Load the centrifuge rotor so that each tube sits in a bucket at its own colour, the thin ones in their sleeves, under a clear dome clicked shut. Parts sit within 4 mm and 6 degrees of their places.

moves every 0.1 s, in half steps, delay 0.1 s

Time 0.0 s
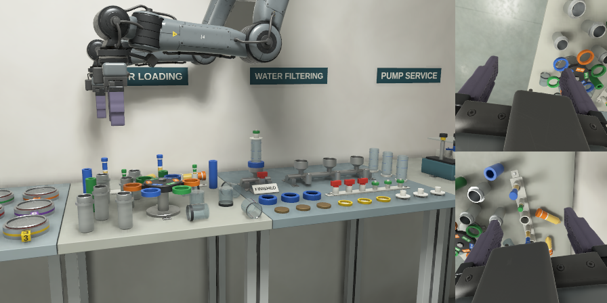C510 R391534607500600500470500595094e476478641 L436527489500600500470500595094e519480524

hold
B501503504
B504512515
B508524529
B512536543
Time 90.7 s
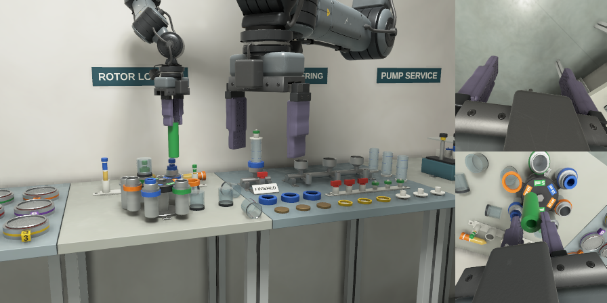C510 R463535541500600500443500418029e430444605 L513527395500600500428500569094e568480465

R530540435500494500500
R519544463500496500500
R507540488500498500500
R500524500
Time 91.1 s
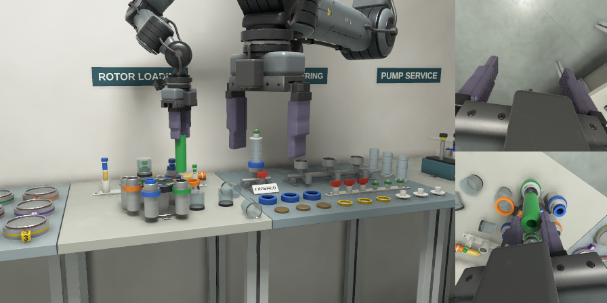C510 R467544532500600500446500416029e434454595 L513527394500600500428500569094e568480465

hold
hold
hold
R500510500
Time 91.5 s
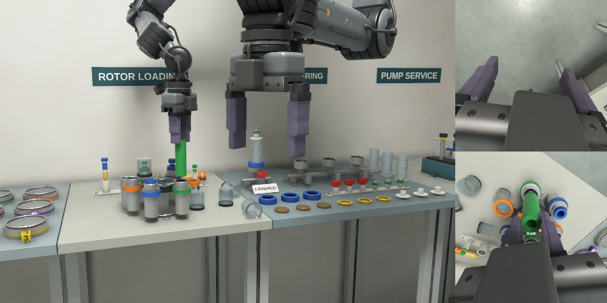C510 R467545532500600500446500416029e434454596 L512527395500600500428500569094e568480465

R501522498499500497500
R500528500
R499532502
R500544500
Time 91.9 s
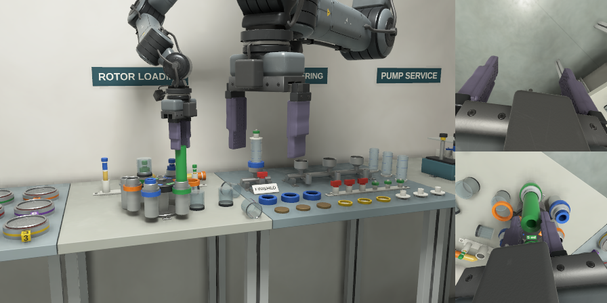C510 R467551532501600500446500416029e435455596 L512527395500600500428500569094e568480465

R501556498
R500562500
R500562500
R500552500
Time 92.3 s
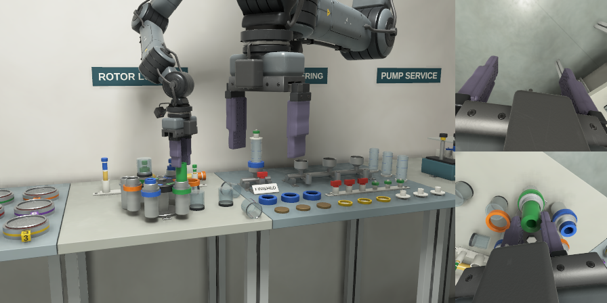C510 R467564531501600500446500416029e439459595 L512527395500600500428500569094e568480465

R500540500500500500514
R500524500
R500510500
hold
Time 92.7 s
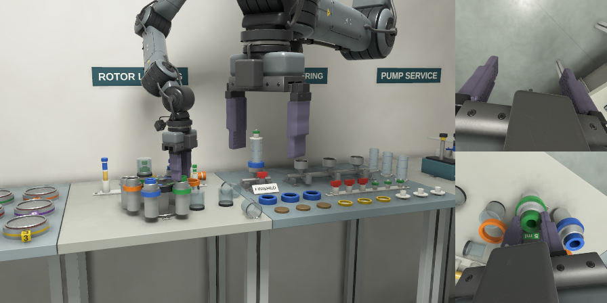C510 R467570531501600500446500416035e440461593 L512527395500600500428500569094e568480465

hold
hold
hold
hold
R499476502
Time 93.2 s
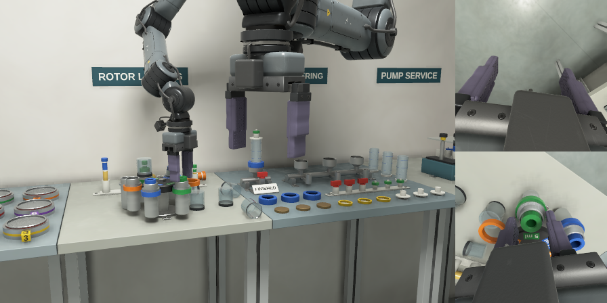C510 R467570532501600500446500416043e440461593 L512527395500600500428500569094e568480465

R501454509500500500491
R499454540
R500462575
R502478598
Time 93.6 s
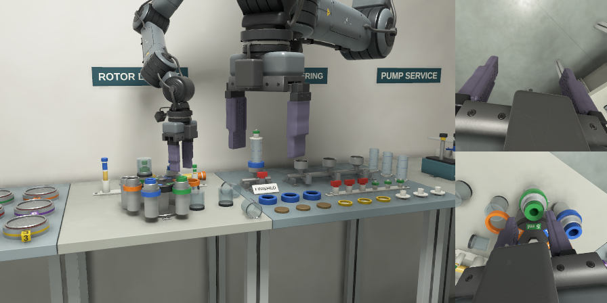C510 R467562538501600500446500416038e437454602 L512527394500600500428500569094e568480465

R503492605
R503498607
R502500608
R502500608499500502500
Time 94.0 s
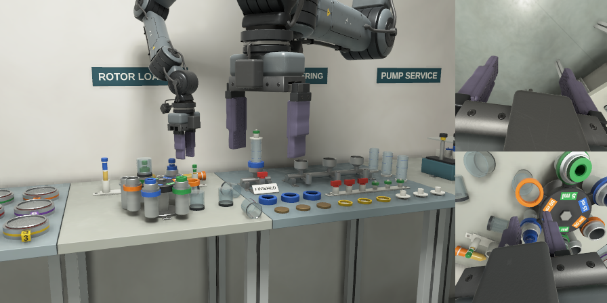C510 R468560561501600500446501416034e436441617 L512527395500600500428500569094e568480465

R503500607
R503500607
R500500608
R502500608
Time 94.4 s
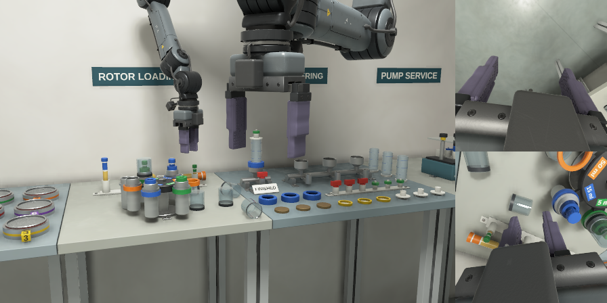C510 R469560585500600500446500416034e437429626 L512527395500600500428500569094e568480465

R503502607
R501510604
R501520600
R502546581
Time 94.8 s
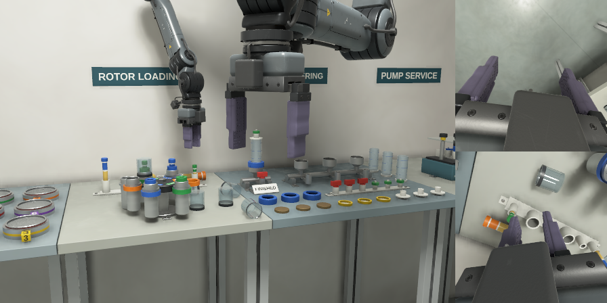C510 R469561609500600500446500416034e438424630 L512527395500600500428500569094e568480465

R502568555e518554492
R502566527
R500548506
R501526503502500501500
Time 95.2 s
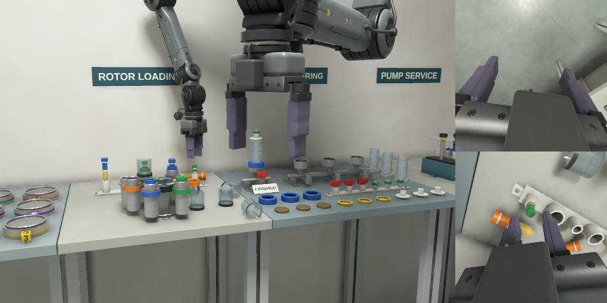C510 R469574619500600499446499416034e442435629 L513527394500600500428500569094e568480465

hold
hold
hold
R498510499
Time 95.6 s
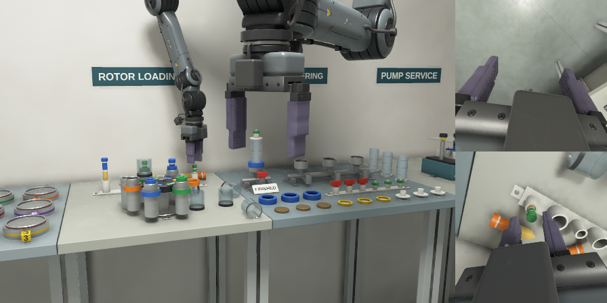C510 R470576619500600500446500416034e442436628 L512527395500600500428500569094e568480465

R498522499
R498526499
R500522500500498500477
R500516500
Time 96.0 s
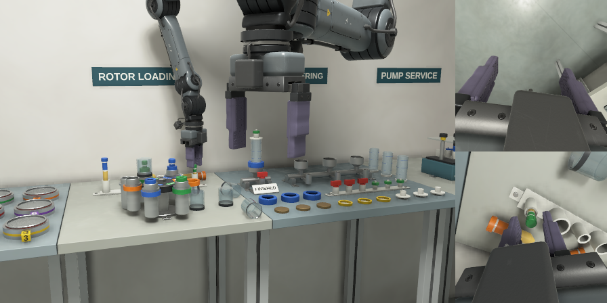C510 R469581619500600500446500416034e444440627 L512527395500600500428500569094e568480465

R500510500
hold
hold
hold
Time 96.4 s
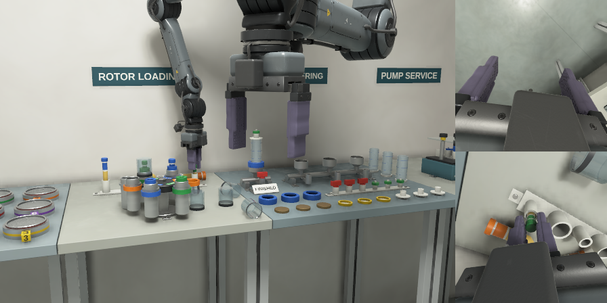C510 R469583619500600500447500415015e445441627 L512527395500600500428500569094e568480465

hold
hold
R500500500500500500495
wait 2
R500478500
R500452500
R499426502
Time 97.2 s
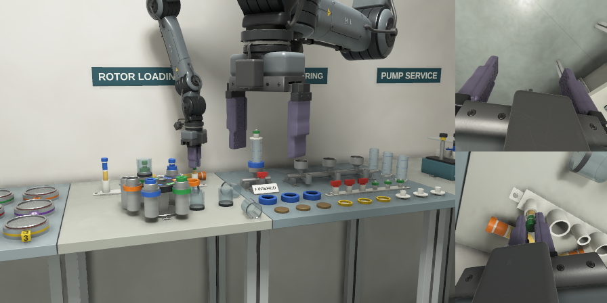C510 R469577619500600500447500415015e443436628 L512527394500600500428500569094e568480465

R500410496
R499406476
R499412454
R500426431
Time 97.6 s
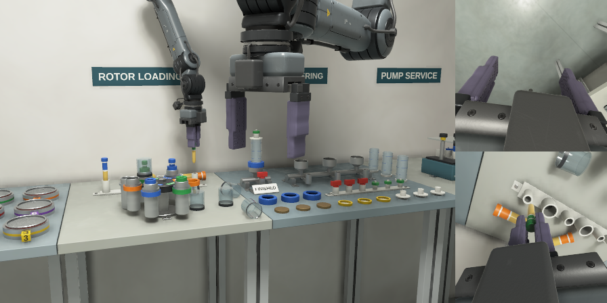C510 R469557614500600500447500415015e437419631 L512527395500600500428500569094e568480465

R499442416
R500458403500502500500
R499470400
R500482397
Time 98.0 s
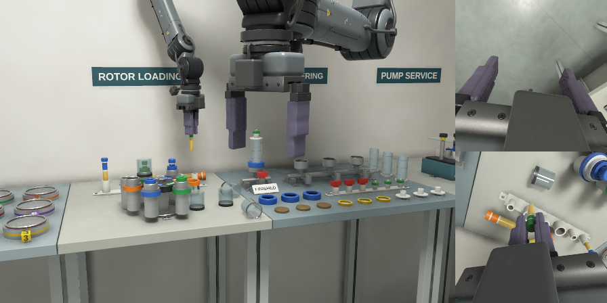C510 R469547594500600500446500416015e434416630 L512527395500600500428500569094e568480465

R498490402
R498494419
R499498437
R499500444
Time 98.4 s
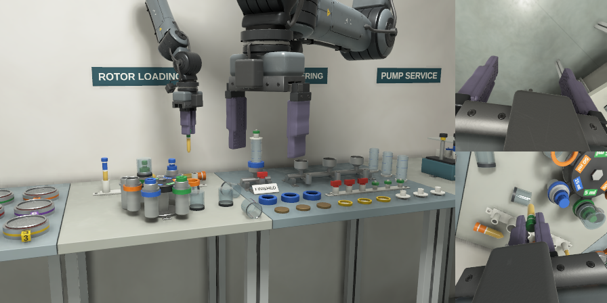C510 R468545576500600500446500416015e434424625 L512527395500600500428500569094e568480465

R499502437
R500502420e494556457
R499502405e493566441
R496504397e496574429
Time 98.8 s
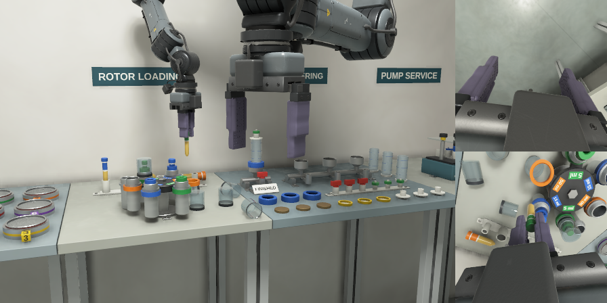C510 R468546558500600500446500416015e433436616 L512527395500600500428500569094e568480465

R499506396
R500508399
R500512409
R500518435
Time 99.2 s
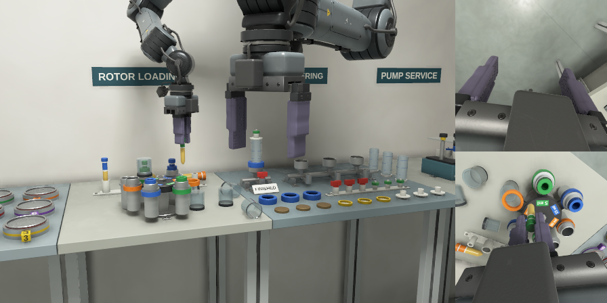C510 R467548536500600500446500416015e433451599 L512527394500600500428500569094e568480465

R500522463
R499514487
R499504497
hold
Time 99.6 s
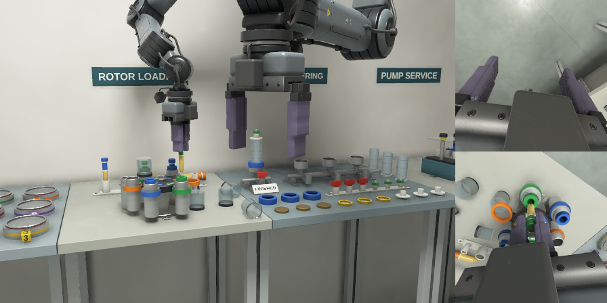C510 R467551531500600500446500416015e434455595 L512527395500600500428500569094e568480465

hold
R502510501
R502522501499500502500
R502526501
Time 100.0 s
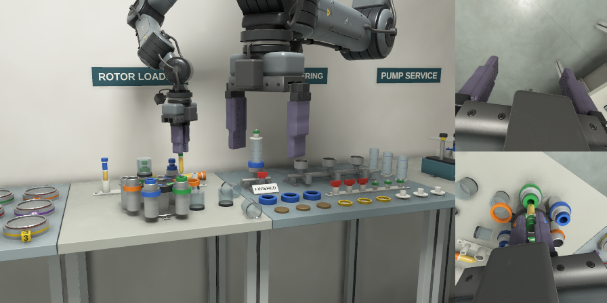C510 R467553531499600500446500416015e435455595 L512527395500600500428500569094e568480465

R502528501
R500538500
R500546500
R500544500
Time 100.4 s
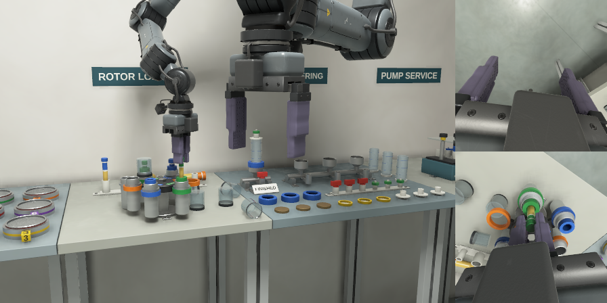C510 R468561531499600500446500416015e437458594 L512527395500600500428500569094e568480465

R500536500499500502514
R500522500
R500510500
hold
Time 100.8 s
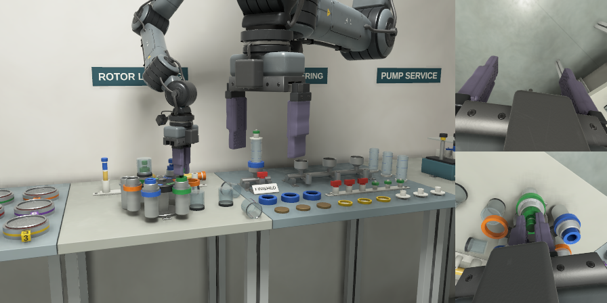C510 R467567531498600500446499416022e439460593 L512527395500600500428500569094e568480465

hold
hold
hold
hold
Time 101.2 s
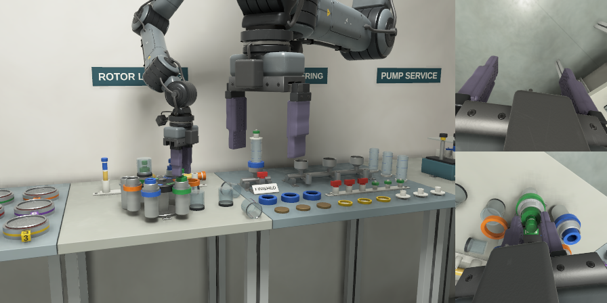C510 R468567531498600500446499416029e439460593 L512527395500600500428500569094e568480465

hold
R500478500
R497458503500500500510
R480454518
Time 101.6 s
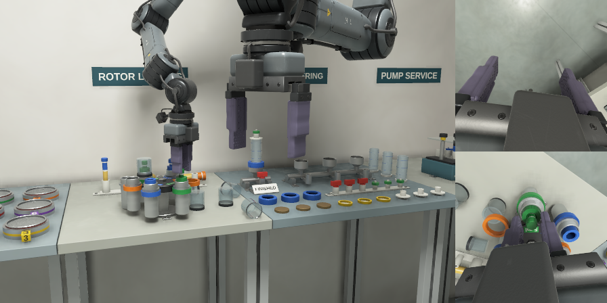C510 R467562532498600500446499416029e437458594 L512527395500600500428500569094e568480465

R461460534
R440478553501500498500
R427492563
R423498568
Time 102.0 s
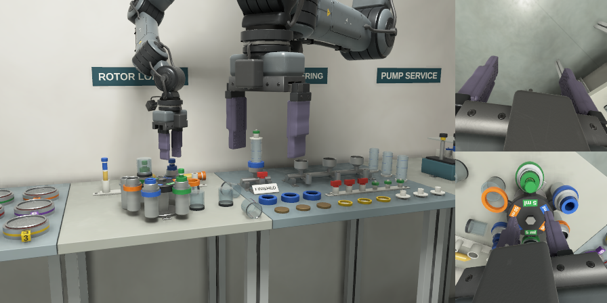C510 R455557542499600500446499416039e433447604 L512527395500600500428500569094e568480465

R422500570
R422502570
R423500568
R423500568
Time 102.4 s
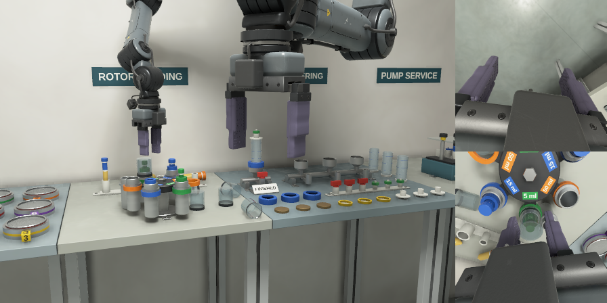C510 R438557558499600500446499416039e430436614 L512527395500600500428500569094e568480465

R423500568
R423500568
R423500568
R422500570
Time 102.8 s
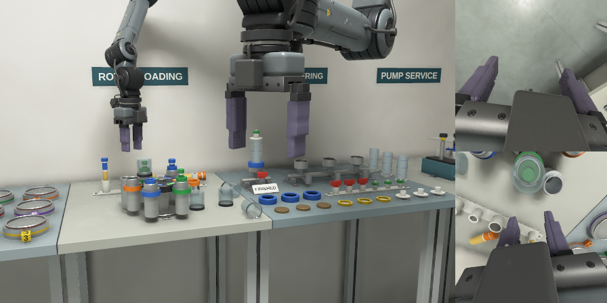C510 R421557574499600500446499416039e430427619 L512527395500600500428500569094e568480465

R423498568501500498500
R423498568
R424502566
R430516562
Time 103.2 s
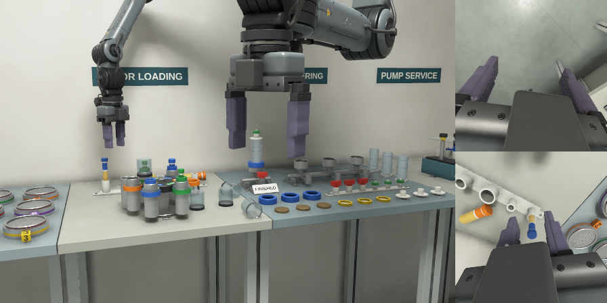C510 R404557589500600500446500416039e430424620 L512527395500600500428500569094e568480465

R441530552e497524481
R467538530
R487536510
R499524502
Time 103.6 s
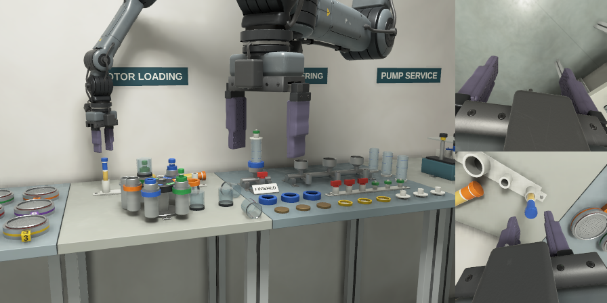C510 R395564597500600500446500416039e429431616 L512527395500600500428500569094e568480465

R500508500
R500500500
hold
hold
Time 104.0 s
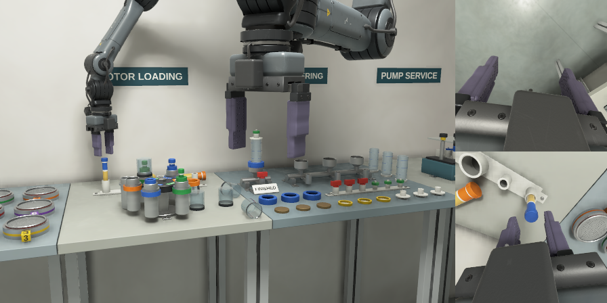C510 R395565597500600500446500416039e429431616 L512527395500600500428500569094e568480465

hold
R501512498
R503524497
R503526497
R500522500500500500477
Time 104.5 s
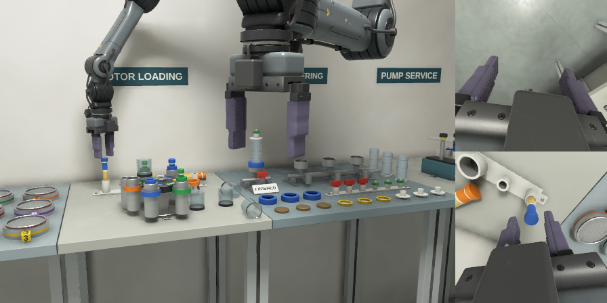C510 R396569596500600500446500416039e430435614 L512527395500600500428500569094e568480465

R500516500
R500510500
R500506500
hold
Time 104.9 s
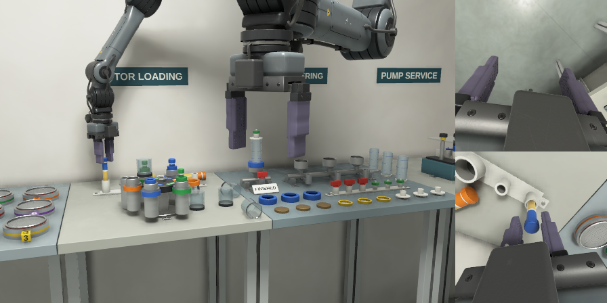C510 R396572596500600500446500416020e430437612 L512527395500600500428500569094e568480465

hold
hold
R500502500500500500495
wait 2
R500478500
R500454500
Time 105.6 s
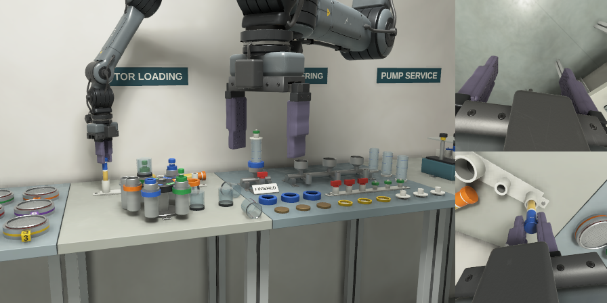C510 R396570596500600500446500416020e430436614 L513527394500600500428500569094e568480465

R500426500500498500500
R505410493
R512404481500496500500
R525410465
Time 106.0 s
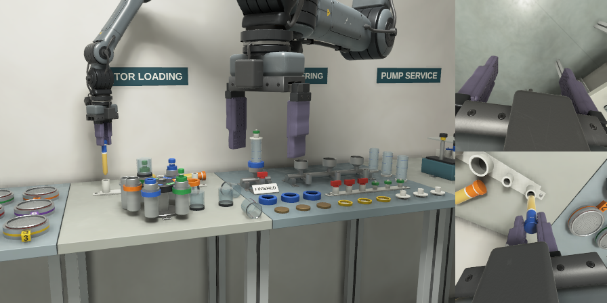C510 R397551594499600500448500415020e429419622 L512527395500600500428500569094e568480465

R541426447498496499500
R550442434499494497500
R556458424501494498500
R558472420500494500500
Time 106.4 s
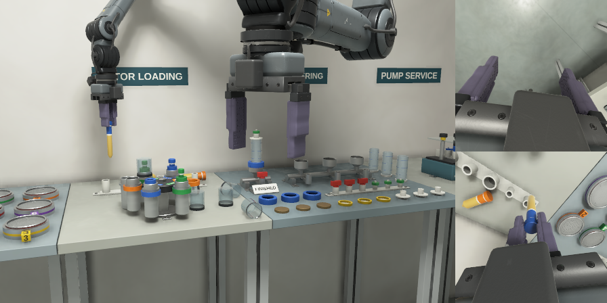C510 R407537580500600500451500413020e429411624 L512527395500600500428500569094e568480465

R561484419
R558490420500496500500
R548494435500496500500
R537498450501496498500
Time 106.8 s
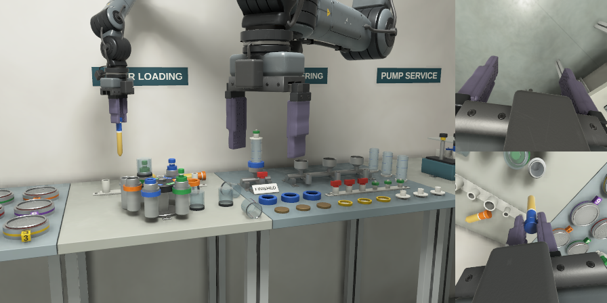C510 R419535564499600500454500411020e427417621 L513527394500600500428500569094e568480465

R533500455
R536500448500496500500
R547502437e491540464
R556504424500496500500e488548450
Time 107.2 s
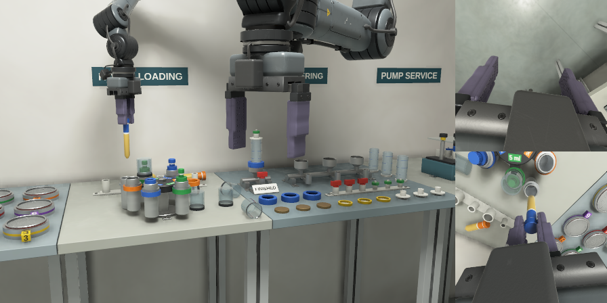C510 R428535552500600500456500410020e426425615 L512527395500600500428500569094e568480465

R561504417500494500500e491558441
R561506417500494500500
R560508421500496500500
R553512426500496500500
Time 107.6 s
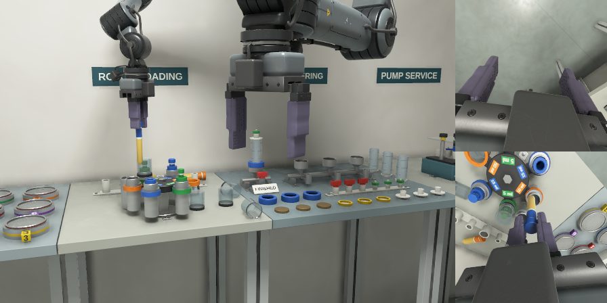C510 R441536533500600500460500408020e425439600 L512527395500600500428500569094e568480465

R539518447500496500500
R523522470
R509516488
hold
